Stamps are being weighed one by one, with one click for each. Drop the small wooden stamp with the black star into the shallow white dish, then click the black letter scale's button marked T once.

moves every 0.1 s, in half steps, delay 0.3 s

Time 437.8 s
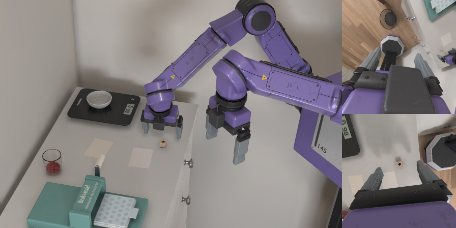C537 R504781597507594533598500479061e562677600 L539718508500600500445500584094e619686496

R503540508
R502526504500498502500
R502516502
hold
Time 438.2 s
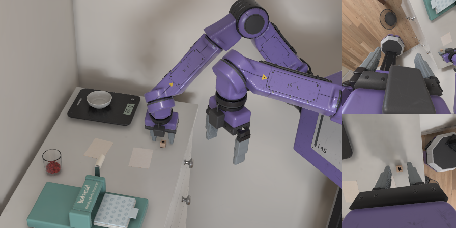C537 R505789599507594533598500479044e559680600 L539718508500600500445500584094e619686496

R500502500
hold
R500500500500500500460
R500500500500500500460
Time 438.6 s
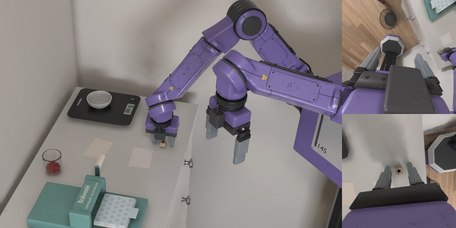C537 R505792599506594534598500480044e558680599 L539718508500600500445500584094e619686496

R500500500500500500470
hold
hold
hold
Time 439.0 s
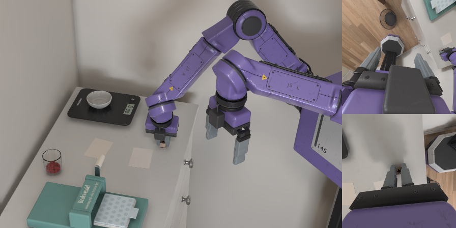C537 R505792599506594534598500480017e558681599 L539718508500600500445500584094e619686496

R498480502
R494460504
R479432518
R463418533500498500500
R440420551500496500500
R427434562500492500500
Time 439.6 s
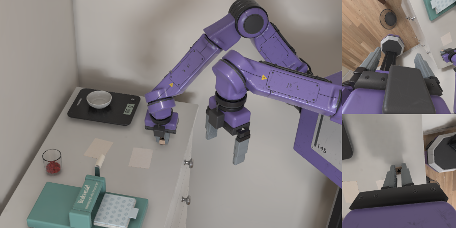C537 R503786600506594533598501480017e560679601 L539718508500600500445500584094e619686496

R415452569502492500500e473520518
R412464573502492500500e463530515
R410476575502492500500
R408484576502490500500
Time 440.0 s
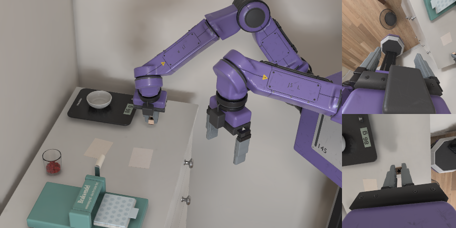C537 R491773610505594533599500484017e560679607 L539718508500600500445500584094e619686496

R406494578500490502500
R406502578500490502500
R406510578500492502500
R408514574502492502500
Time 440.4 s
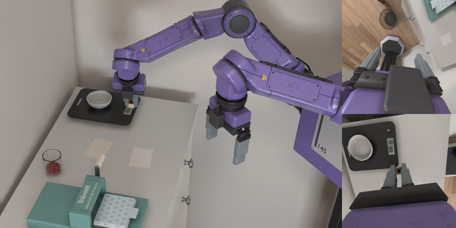C537 R474769624504594534599499489017e550688610 L539718508500600500445500584094e619686496

R415520567502492502500
R427524560502490502500
R447522544
R466516529500494502500
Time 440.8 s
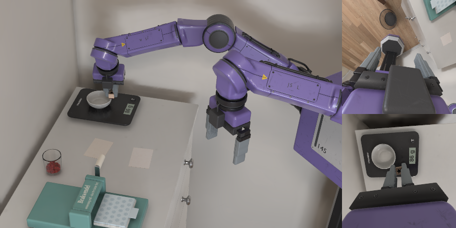C537 R458771637503594534600499494017e539704613 L539718508500600500445500584094e619686496

R483508513
hold
hold
hold
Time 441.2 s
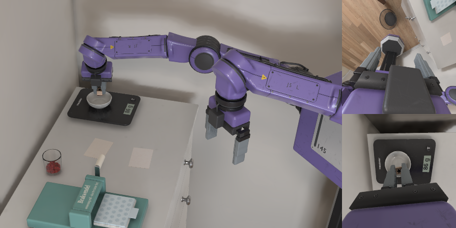C537 R450774644501594534600500498017e533720614 L539718508500600500445500584094e619686496

hold
R498510504
R499520508
R499530512
R497536512
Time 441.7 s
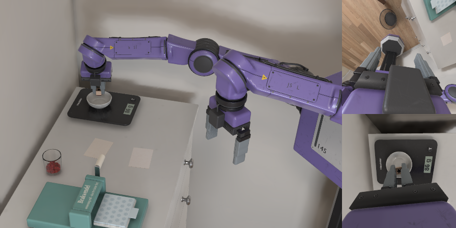C537 R450775644501594534600500498017e533721614 L539718508500600500445500584094e619686496

R499538508
R498536504
R500528502500498500500
R500520500
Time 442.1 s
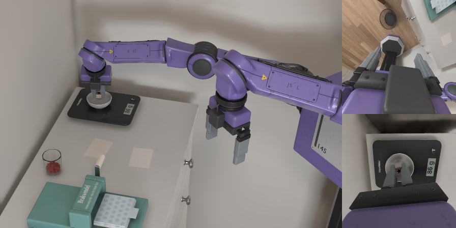C537 R449781646501594534600500498017e532725615 L539718508500600500445500584094e619686496

R500512500
R500506500500500500510
R500502500500500500508
hold
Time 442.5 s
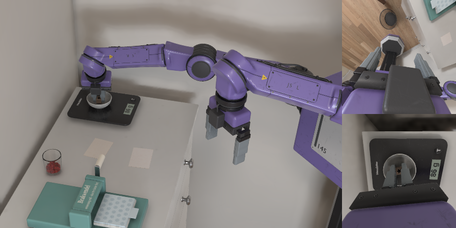C537 R449785646501594534600500499017e532726615 L539718508500600500445500584094e619686496

hold
hold
hold
hold
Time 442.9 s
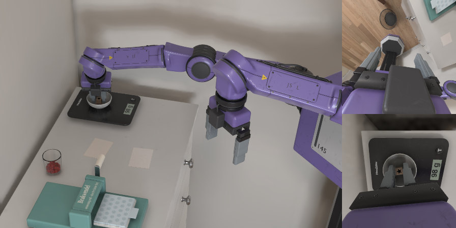C537 R449786646501594534600500499025e532726615 L539718508500600500445500584094e619686496

hold
R502482500
R506460502
R521432506
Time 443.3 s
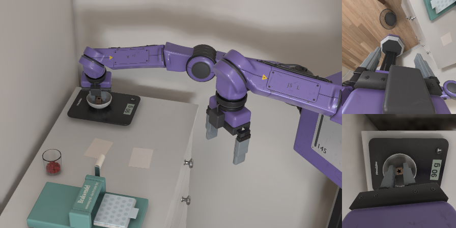C537 R449786646501594534600500499025e532726615 L539718508500600500445500584094e619686496

R543422515e537386515
R572438526e558362527
R595470535500502500475
R605508538500502500500
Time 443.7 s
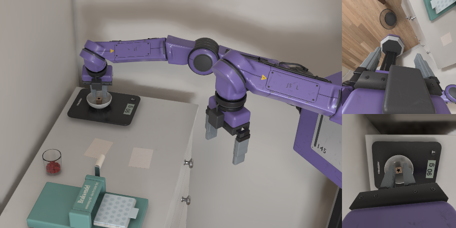C537 R452776647500594534600500499025e535715617 L539718508500600500445500584094e619686496

R601536536
R583556530
R560564521
R535556511
